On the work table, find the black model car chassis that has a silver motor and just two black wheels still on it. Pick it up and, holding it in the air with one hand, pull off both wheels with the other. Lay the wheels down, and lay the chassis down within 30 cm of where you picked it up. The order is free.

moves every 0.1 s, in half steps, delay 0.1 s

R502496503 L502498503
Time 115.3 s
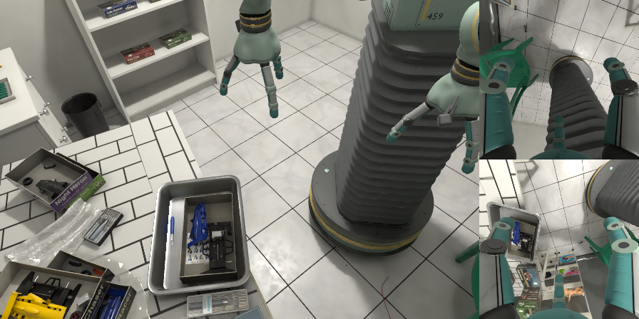C548 R508605395500600500599500484142t500418647i571541647m429541647e493543464 L597619363500600500401500515142t500582647i571459647m429459647e667561362

R502500503 L502502503
R502510503e501512494 L504512502e496516501
R502526503e501528494 L503526500e496530501
R502544503e501544494 L503542500e497546500
R501558502e501554494 L503556500e497558500
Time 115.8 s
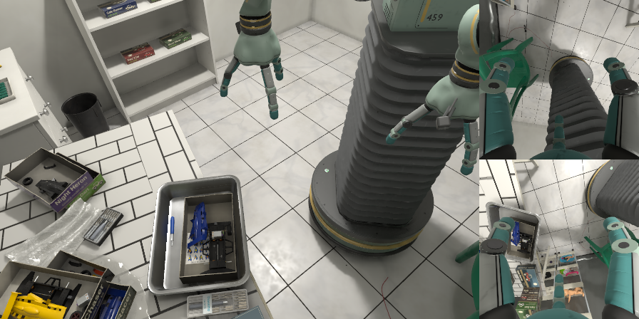C548 R508607395500600500599500484142t500418647i571541647m429541647e493545464 L597621363500600500401500515142t500582647i571459647m429459647e667563362

R501562502e501558494 L502562503e497564500
R501562502e501560494 L502564503e497564500
R504556502e501558494 L502558503e496562501
R504552502e501556494 L502554503e496558501
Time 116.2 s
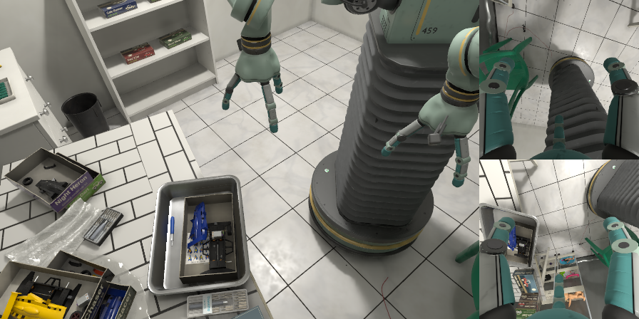C548 R508617395500600500599500484142t500418647i571541647m429541647e493554464 L597631363500600500401500515142t500582647i571459647m429459647e667572362

R502552503e499556496 L501554502e496558501
R502550503e499552496 L501550502e496554501
R502546503e502548496 L503546500e497550500
R501548502e502550496 L503548500e497552500
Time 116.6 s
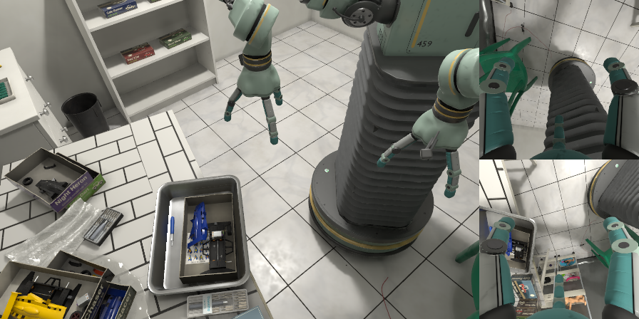C548 R508626395500600500599500484142t500418647i571541647m429541647e493564464 L597641363500600500401500515142t500582647i571459647m429459647e667581362

R501548502e502552496 L504550502e498556501
R501552502e502556496 L502552503e497558500
R502546503e502554496 L502546503e496554501
R502536503e502544496 L501536502e497544502
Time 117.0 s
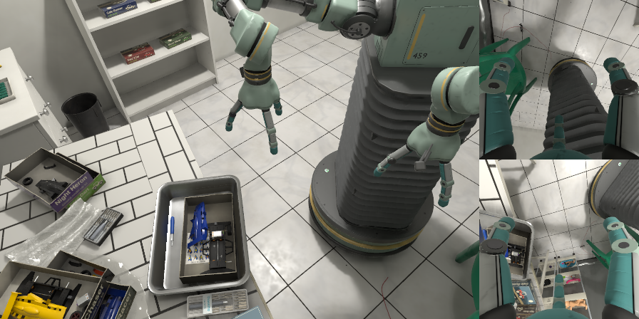C548 R508635395500600500599500484142t500418647i571541647m429541647e493572464 L597649363500600500401500515142t500582647i571459647m429459647e667590362

Re502528496 L501520502
hold
hold
hold
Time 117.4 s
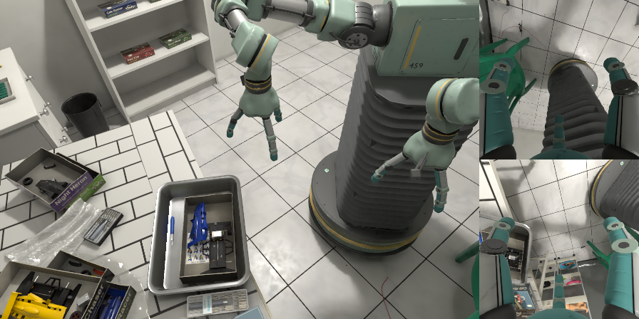C548 R508640395500600500599500484142t500418647i571541647m429541647e493578464 L597654363500600500401500515142t500582647i571459647m429459647e667595362

hold
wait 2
R497498502
R492496503498500501500
R486494505496500501500
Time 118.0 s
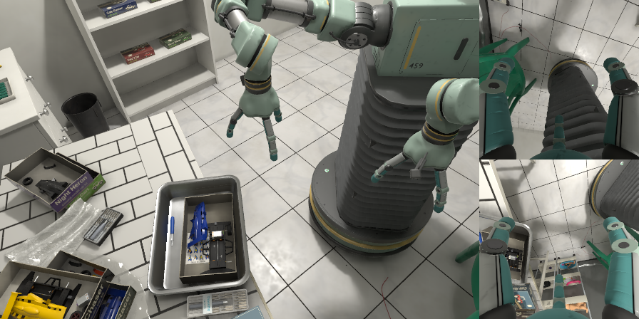C548 R507640395500600500599500484142t500418647i571541647m429541647e493578464 L597654363500600500401500515142t500582647i571459647m429459647e667595362

R480494507
R473494511493500500500e497508520
R467494513493500500500
R461494512491500502500
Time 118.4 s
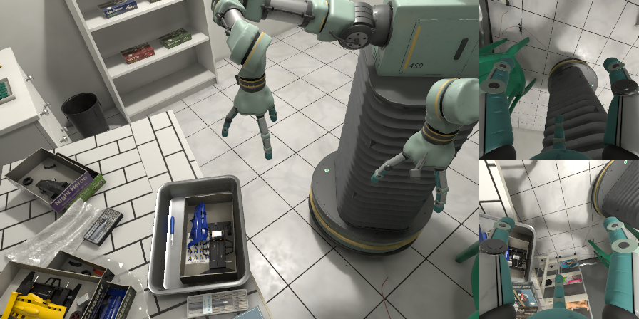C548 R504639396500600497599500484142t500418647i571541647m429541647e493580466 L597654363500600500401500515142t500582647i571459647m429459647e667595362

R460494513491498502500
R455496514491498502500e495520526
R454498515492498499500
R453502514490496500500
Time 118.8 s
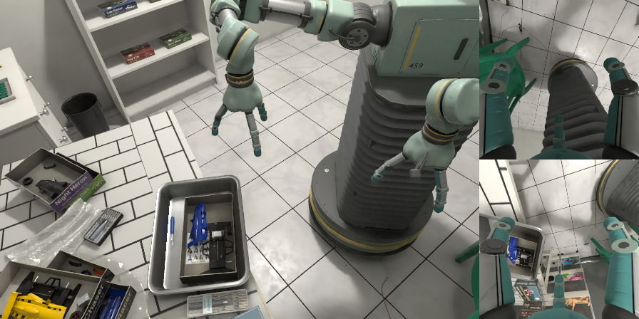C548 R497639397500600492599499485142t500418647i571541647m429541647e492583472 L597654363500600500401500515142t500582647i571459647m429459647e667596362

R453506514490494500500
R456510511490492500500
R456512508490492500500
R461516505489490499500
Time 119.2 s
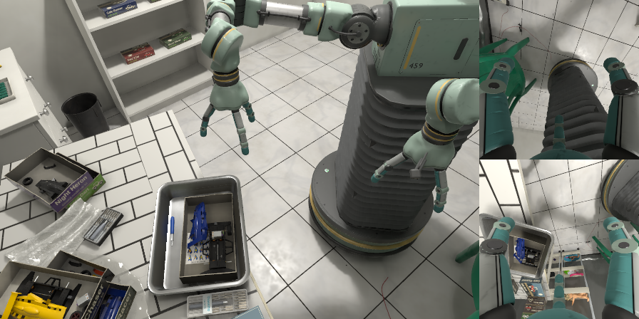C548 R489640399501599487599498489142t500418647i571541647m429541647e491589476 L597654363500600500401500515142t500582647i571459647m429459647e667596362

R464518500489488499500e494548505
R470522493490484500500e493554498
R475522487490482500500e491556489
R480522480491480502500e494556479
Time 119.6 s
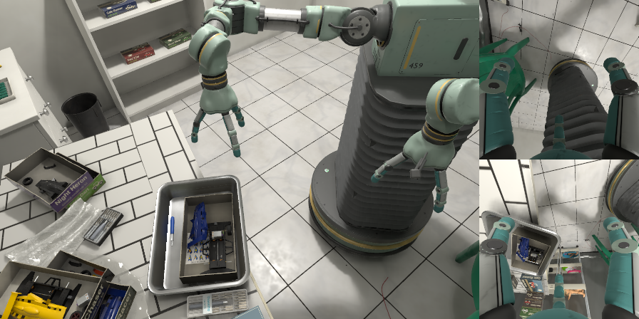C548 R483643398503598481600496496142t500418647i571541647m429541647e490596478 L597654363500600500401500515142t500582647i571459647m429459647e667596362

R485520471491478502500e495556474
R490518464491476504500e494554466
R494512459491474504500e497546460 Le497500502
R496508455492474506500e498538454 Le497500502
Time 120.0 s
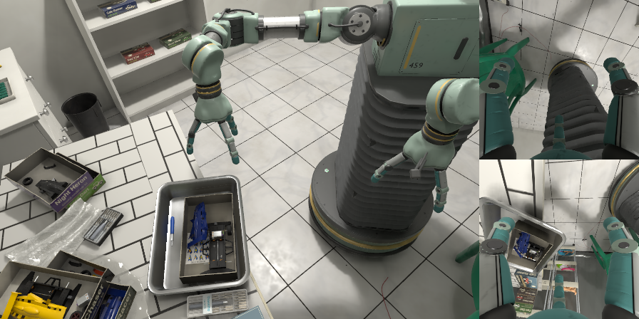C548 R480647393504597476600498508142t500418647i571541647m429541647e489604475 L597654363500600500401500515142t500582647i571459647m429459647e667595362

R500502450493472508500e498532448
R501494446493472510500e499524443
R503488445494472512500e501516442
R506482445494472512500e502508443
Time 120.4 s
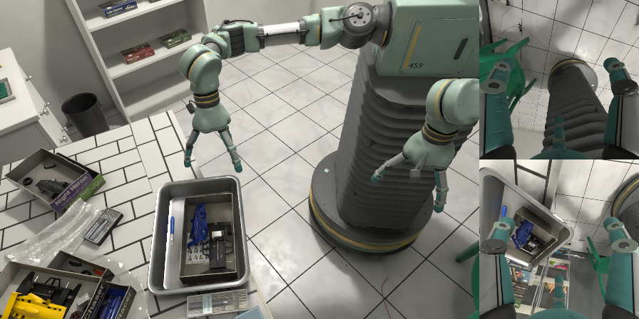C548 R479648384504596473597502524142t500418647i571541647m429541647e489609468 L597654363500600500401500515142t500582647i571459647m429459647e667595362

R506478448495474514500e503502445
R507474450495476514500e504498446
R505470454495478514500e504490452
R504468456495478514500e505488454
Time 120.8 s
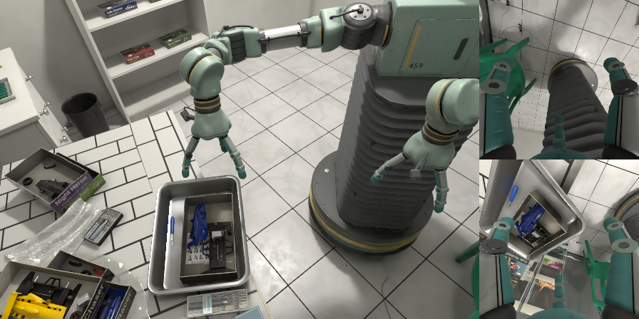C548 R479645376502596472592509537142t500418647i571541647m429541647e489610460 L597654363500600500401500515142t500582647i571459647m429459647e667595362

R505468461497480515500e506488458
R504468466497482515500e505486461
R504468469498484514500e504486466
R502470476499488511500e504486469
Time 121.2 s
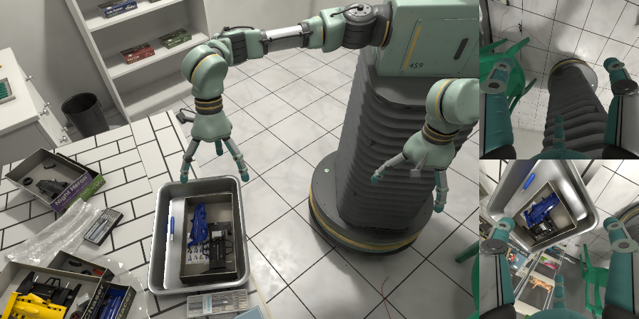C548 R480640369497595470587517547142t500418647i571541647m429541647e490608453 L597654363500600500401500515142t500582647i571459647m429459647e667595362

R503474480497490510500e505486474 Le496504501
R502478486499492508500
R503484490
hold
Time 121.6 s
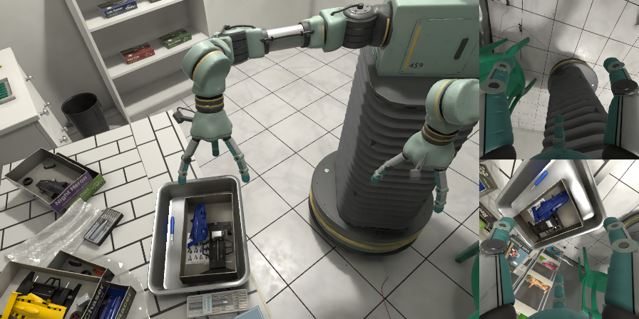C548 R479637366494595469583522552142t500418647i571541647m429541647e491605450 L597654363500600500401500515142t500582647i571459647m429459647e667595362

R503492498
hold
hold
hold
hold
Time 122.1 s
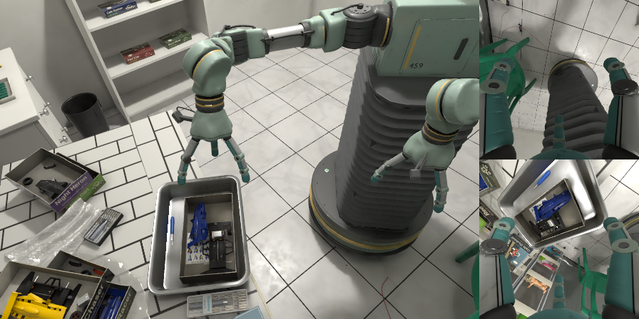C548 R479636365494595469582522552142t500418647i571541647m429541647e491605449 L597654363500600500401500515142t500582647i571459647m429459647e667595362

R502496503
R504494505
hold
hold
R504494502
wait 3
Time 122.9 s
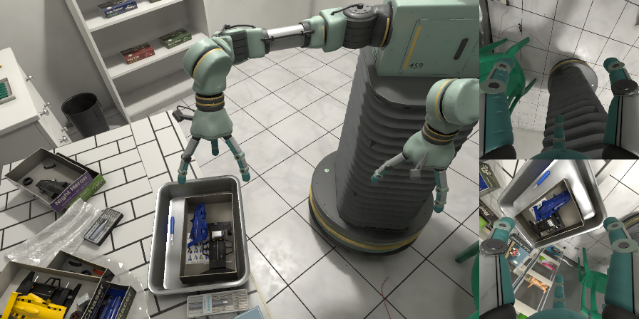C548 R480636365494595469582522552142t500418647i571541647m429541647e491605449 L597654363500600500401500515142t500582647i571459647m429459647e667595362

R503498500498498501500t500505500i496498500m504498500
R502500499t500512500i490494500m510494500
R501502494496498501500i490494500m510494500
R501504492496500501500t500510499i491495499m509495499
R500508487494500502500t500506500i491495500m509495500
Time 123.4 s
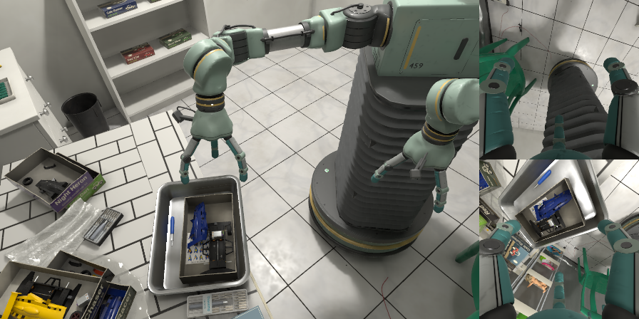C548 R480636365494595468582523553127t500428647i562536647m438536647e491605449 L597654363500600500401500515142t500582647i571459647m429459647e667595362

R501510484492500503500t500505500i490495500m510495500
R501512484492498503500t500505500i490494500m510494500
R501510484492498503500t500506500i490494500m510494500
R501512484492498503500t500508500i490494500m510494500
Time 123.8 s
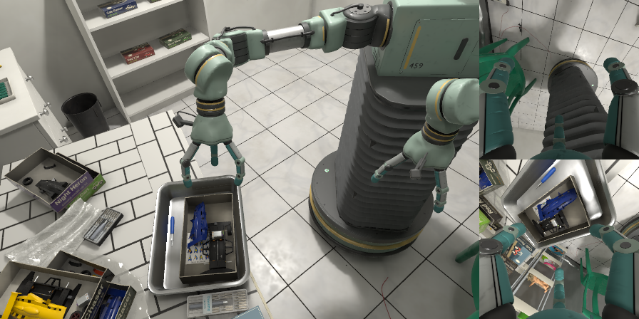C548 R479638362493593465581526552106t500436647i551530647m449530647e491606449 L597654363500600500401500515142t500582647i571459647m429459647e667595362

R499510483491498502500t500508500i490494500m510494500
R501512482491498502500t500509500i490494500m510494500
R499512483491498502500t500508500i490494500m510494500
R499512483492500503500t500509500i489494500m511494500
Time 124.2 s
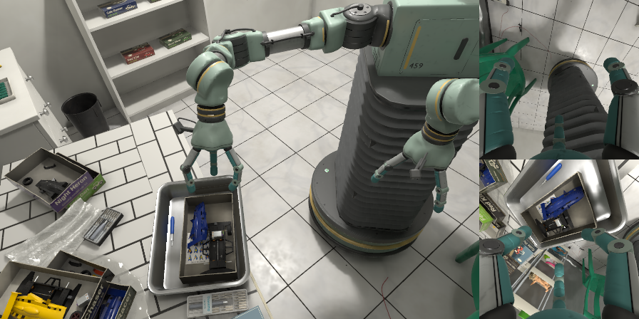C548 R479640359492592461580529552081t500445647i540523647m460523647e491608449 L597654363500600500401500515142t500582647i571459647m429459647e667595362

R499512483492500503500t500509500i494497500m506497500
R501510482492498503500t500512500i495497500m505497500
R502512483492498503500t500512500i497498500m503498500
R501510484491498502500t500505500i498499500m502499500
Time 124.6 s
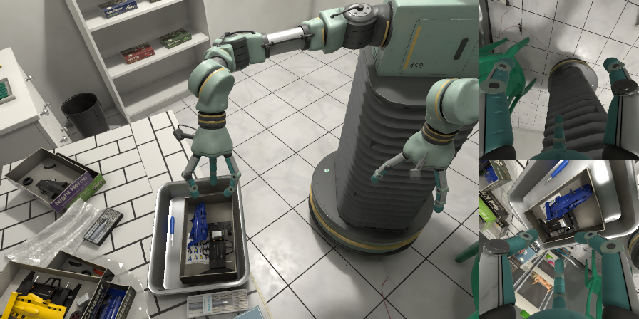C548 R478643356491590457580533551060t500457647i531518647m469518647e491609448 L597654363500600500401500515142t500582647i571459647m429459647e667595362

R499512483491500502500t500512497i482490494m518490494
R499512483492500503500t500504500i499499500m501499500
R499512483492500503500t500512497i488493495m512493495
R499512483492498503500t500499501i508504502m492504502
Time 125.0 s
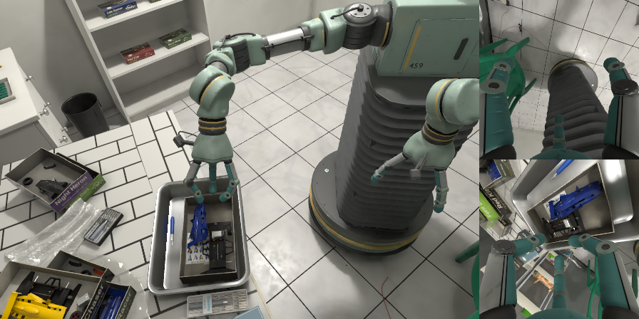C548 R478645352490588453579536550036t500469645i520512644m480512644e491611448 L597654363500600500401500515142t500582647i571459647m429459647e667595362

R499510483491498504500t500498501
R499510483491498504500
R501512484491498502500
R502512483491498502500
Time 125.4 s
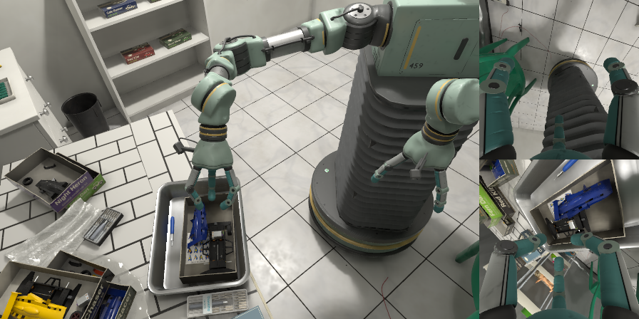C548 R477647349489585449578540549046t500468646i527515646m473515646e491613448 L597654363500600500401500515142t500582647i571459647m429459647e667595362

R501512482492498503500
R501512482492500503500
R499512483492500503500
R499512486492500503500
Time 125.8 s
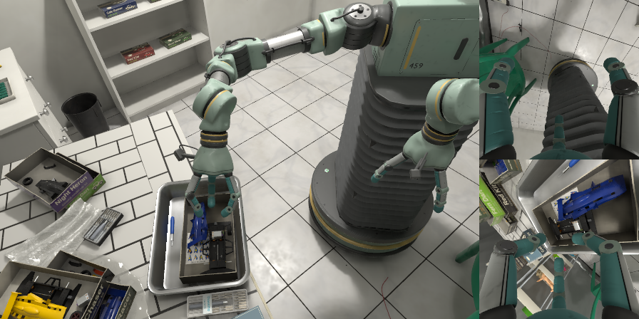C548 R477650346488583445577543548048t500468647i528516646m472516646e491614447 L597654363500600500401500515142t500582647i571459647m429459647e667595362

R499512486492498503500
R500514490
R501516492496500501500
R502514496
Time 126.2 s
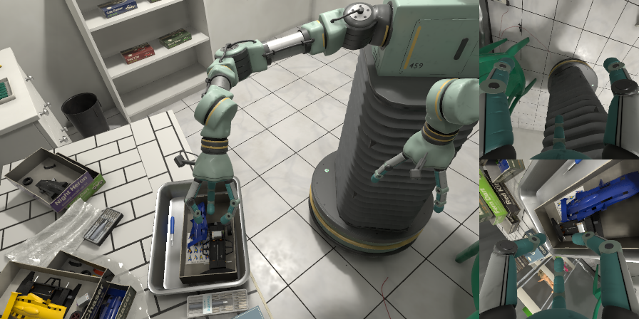C548 R477653343487581442576546547048t500468647i528516646m472516646e492616447 L597654363500600500401500515142t500582647i571459647m429459647e667595362

R502514499
R503510500
R503506500
hold
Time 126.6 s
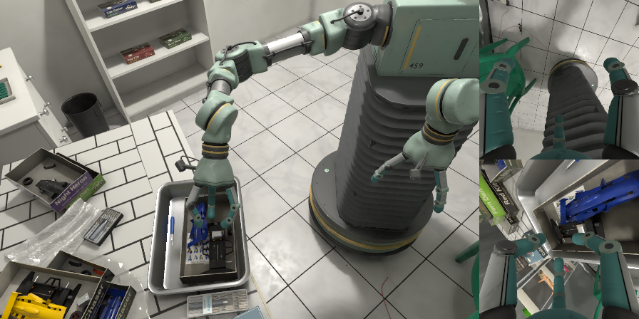C548 R477655343487580441576546546048t500468647i528516646m472516646e492618447 L597654363500600500401500515142t500582647i571459647m429459647e667595362

hold
R502498503
hold
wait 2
R501506502
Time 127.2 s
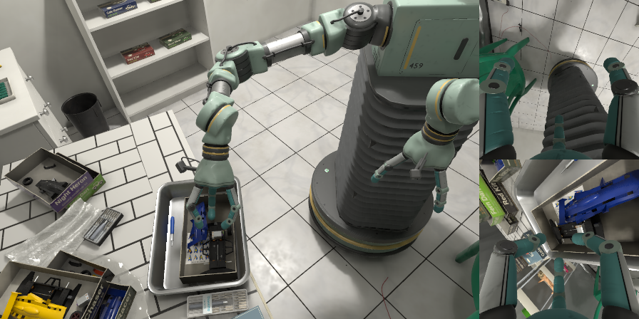C548 R477656342487580441576546546048t500468647i528516646m472516646e492618447 L597654363500600500401500515142t500582647i571459647m429459647e667595362

R501518502
R500536500
R500546500
R498544501
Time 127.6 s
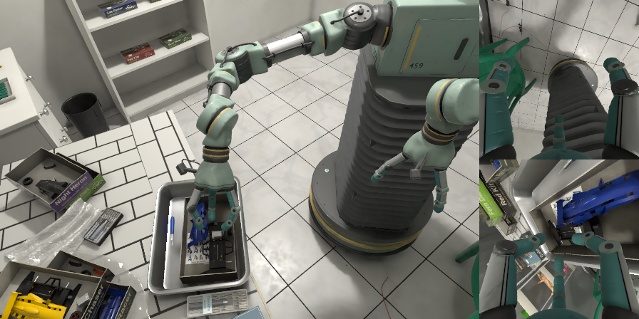C548 R476659342487580441576546546048t500468647i528516646m472516646e492619447 L597654363500600500401500515142t500582647i571459647m429459647e667595362

R494536502
R488518501
R484502499
R482488499
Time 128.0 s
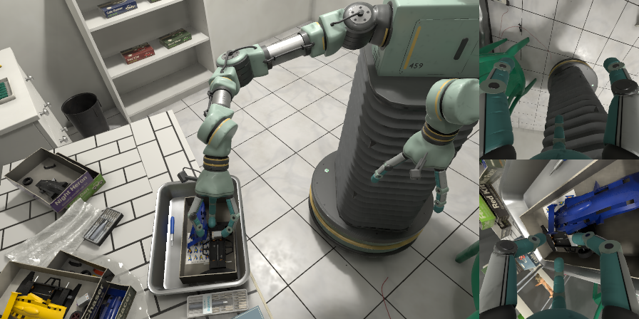C548 R475666342487580441576546546048t500468647i528516646m472516646e492621447 L597654363500600500401500515142t500582647i571459647m429459647e667595362

R480482500
R476480501
R474482502
R473484501
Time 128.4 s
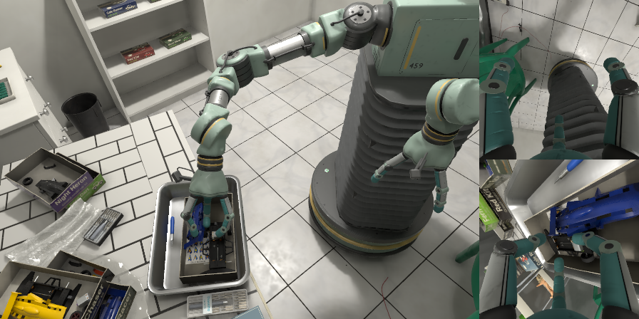C548 R472664342487580441576546546048t500468647i528516646m472516646e492621446 L597654363500600500401500515142t500582647i571459647m429459647e667595362

R473486501
R476488498
R477492500
R483494501
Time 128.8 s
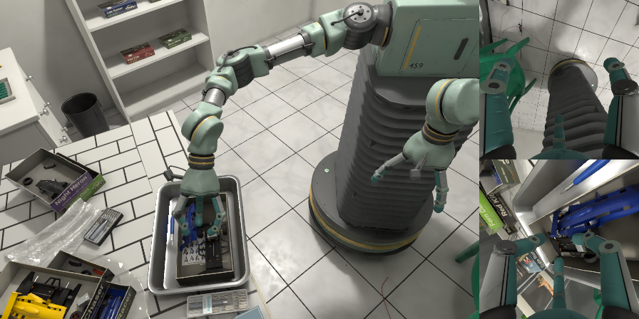C548 R467662342487580441576546546048t500468647i528516646m472516646e493620445 L597654363500600500401500515142t500582647i571459647m429459647e667595362

R488494501
R501494502
R516492501i501500501
R532492493502500499500
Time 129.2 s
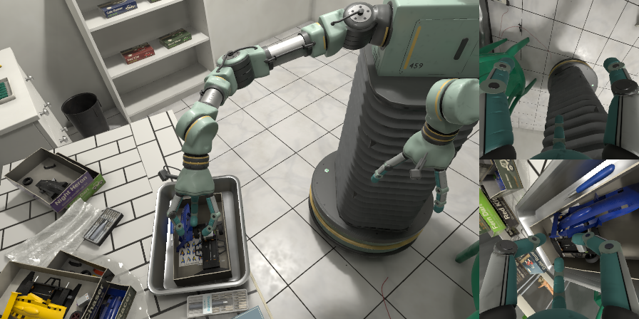C548 R465662342487580441576546546048t500468647i528516646m472516646e493620444 L597654363500600500401500515142t500582647i571459647m429459647e667595362

R544490482503500498500
R552490466505500494500i499500500
R554492452506502491500
R547498444507502490500
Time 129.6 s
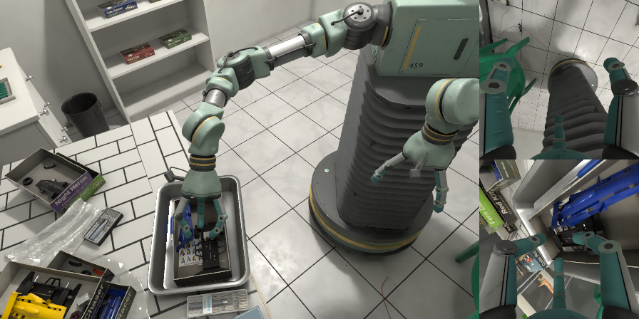C548 R470661339488581442576544547049t500468647i529516647m472516646e494620442 L597654363500600500401500515142t500582647i571459647m429459647e667595362

R539502442506502488500
R527504449506500491500
R518506461504500492500
R512502476
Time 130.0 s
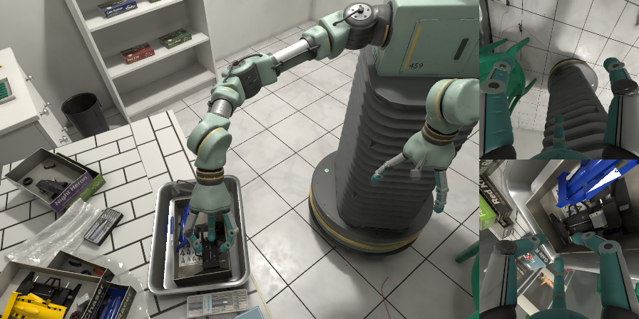C548 R477662330493584446579538548048t500468647i528516647m472516646e498620430 L597654363500600500401500515142t500582647i571459647m429459647e667595362

R507500490
hold
hold
hold
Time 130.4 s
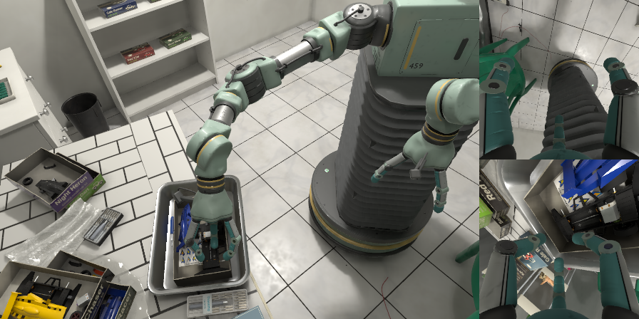C548 R478663327495584446580535548048t500468647i528516647m472516646e500620426 L597654363500600500401500515142t500582647i571459647m429459647e667595362

R497496512496498505500
R489498526496496511500
R478500544493494520500
R473502556492490526500
R467502563490490530500
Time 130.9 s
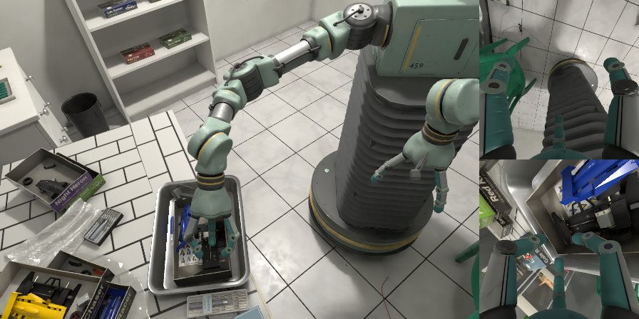C548 R476663329492583445578540549048t500468647i528516647m472516646e498621431 L597654363500600500401500515142t500582647i571459647m429459647e667595362

R466502561491490527500
R471506547491492522500
R473508531495494514500
R479504516
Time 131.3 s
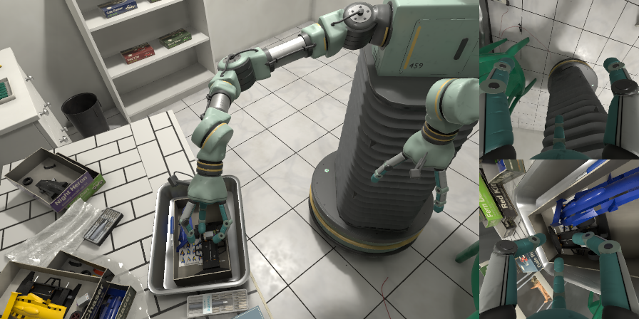C548 R470664339482578440568554550048t500468647i528516647m472516646e493621444 L596654363500600500401500515142t500582647i571459647m429459647e667595362

R482498506
R484488502
R486480501
R486478498
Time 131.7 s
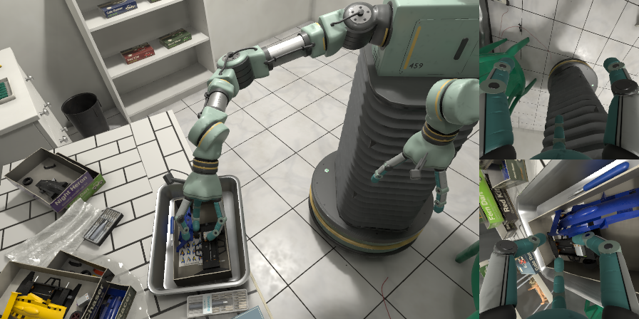C548 R466665340481577439565556551048t500468647i528516647m472516646e493621445 L597654363500600500401500515142t500582647i571459647m429459647e667595362

R484478499
R483482498
R483484498
R482488499
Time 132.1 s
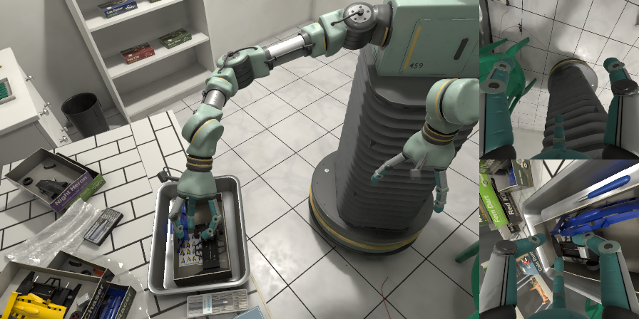C548 R464662340481577439565556551048t500468647i528516647m472516646e493620444 L597654363500600500401500515142t500582647i571459647m429459647e667595362

R483490498
R487492500498500501500
R493494500
R501494502
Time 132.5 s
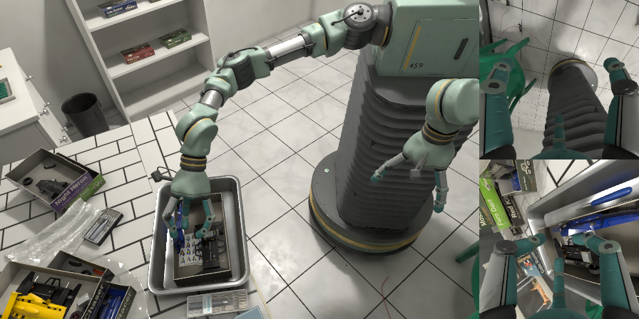C548 R460661339481577439565556551048t500468647i528516647m472516646e493620443 L597654363500600500401500515142t500582647i571459647m429459647e667595362

R512496503
R524496502502500499500
R535496496504500495500
R543496484507502487500
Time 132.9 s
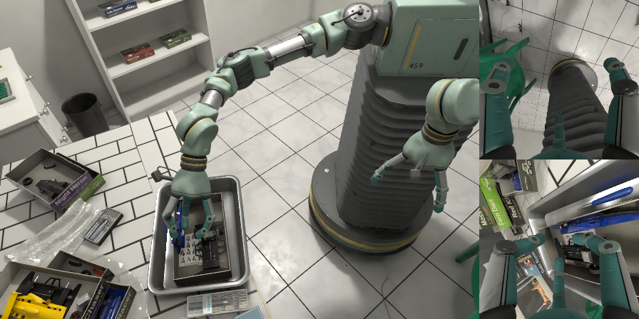C548 R461661339481577439565557551048t500468647i528516647m472516646e493620443 L597654363500600500401500515142t500582647i571459647m429459647e667595362

R550496470511502479500
R549500462516502475500
R546502458518502471500
R536504462518502474500
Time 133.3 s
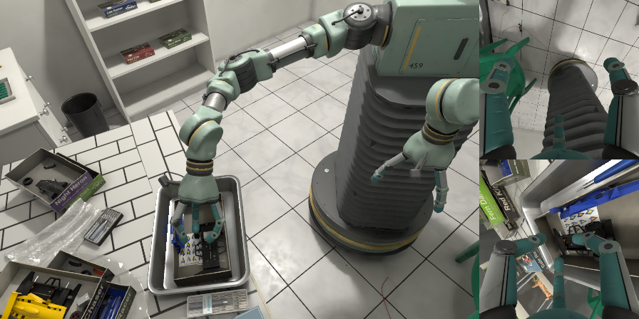C548 R468661335488582443571547553048t500468647i528516647m472516646e495620437 L597654363500600500401500515142t500582647i571459647m429459647e667595362

R528504471516502478500
R518500484512502486500
hold
hold
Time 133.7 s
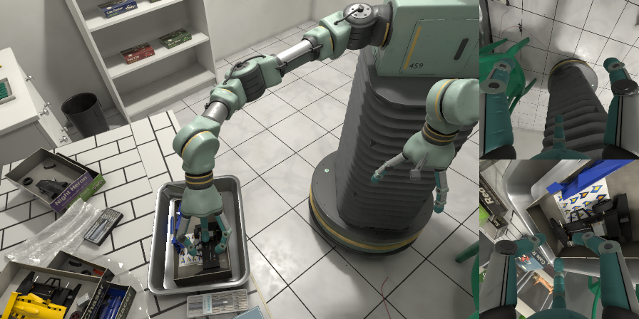C548 R473662330498587451576533556048t500468647i528516647m472516646e500618424 L597654363500600500401500515142t500582647i571459647m429459647e667595362

hold
hold
R503506498503500498500
R504518495504500495500
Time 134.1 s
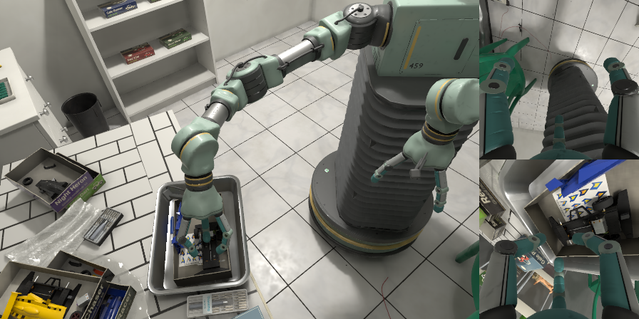C548 R473662330499588452577531556048t500468647i528516647m472516646e501617423 L597654363500600500401500515142t500582647i571459647m429459647e667595362

R505530494507500492500
R504536495
R504534499505502496500
R503528508
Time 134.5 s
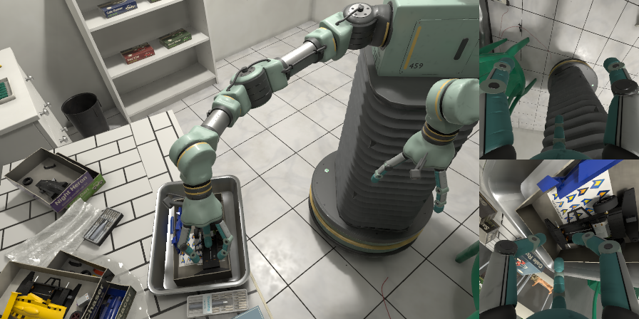C548 R474668328502589455578526557048t500468647i528516647m472516646e504618419 L597654363500600500401500515142t500582647i571459647m429459647e667595362

R501516517
R498506527500500500500
R497500532
R498498537
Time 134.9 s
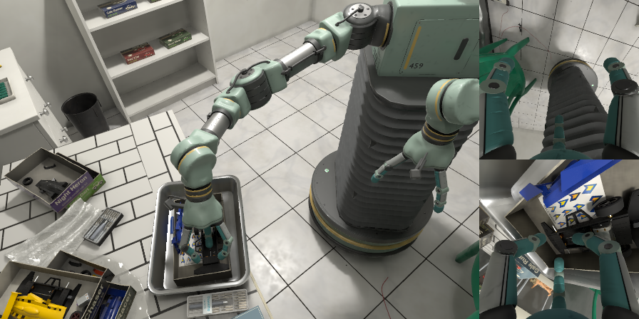C548 R473671331503590456579525556048t500468647i528516647m472516646e503620420 L597654363500600500401500515142t500582647i571459647m429459647e667595362

R499496538
R498496537
R500496530
R499496518498500501500i501500500
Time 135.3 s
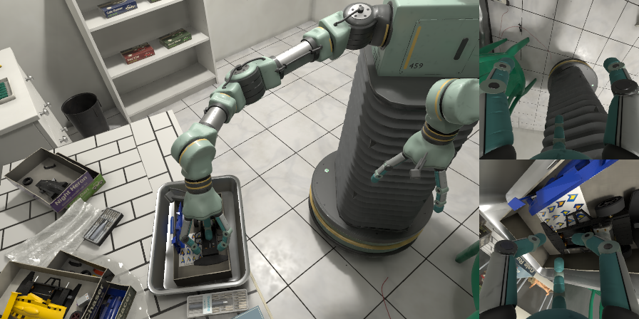C548 R473671336503590456578525556048t500468647i527516647m472516646e500621427 L597654363500600500401500515142t500582647i571459647m429459647e667595362

R503496498496500505500
R501498479494500509500
R498498471493500510500
R492498473494500509500
